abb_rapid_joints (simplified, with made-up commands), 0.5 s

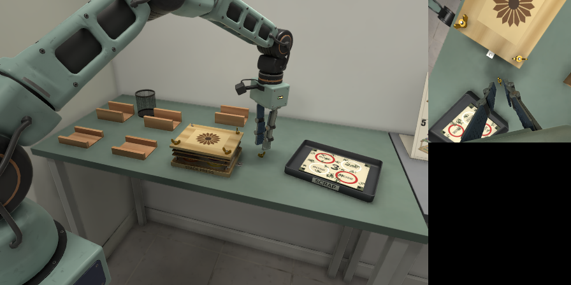R joints 7 57 -21 62 20 64 10, 643 -188 58, 0 0 -100, 61 79 0, 23. Torso joints 301. Base. Camera -83 -358 478, 79 36 -51, 42 -91 1
MoveAbsJ [6.6,56.8,-21.0,62.2,19.5,64.3,10.2], v10, fine, tool0;
g_MoveTo 22.8;
Set_torso [300.9];
Set_base [0.0,0.0,0.0];

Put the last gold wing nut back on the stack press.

MoveAbsJ [6.9,57.3,-20.2,62.2,19.0,63.7,7.4], v20, fine, tool0;
Set_base [0.0,-0.1,0.0];
